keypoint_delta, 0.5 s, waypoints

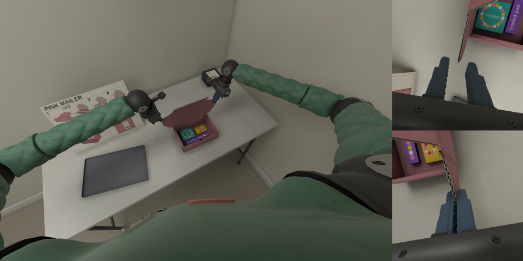R 108 700 640, -29 95 -11, -46 -3 89, 2. L -186 654 486, 18 93 33, 45 22 -87, 24. Base. Camera 880, 0 85 53, 100 0 0

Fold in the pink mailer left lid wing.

R501500500498501504502501496 L502543529518498465522514459 B500500501
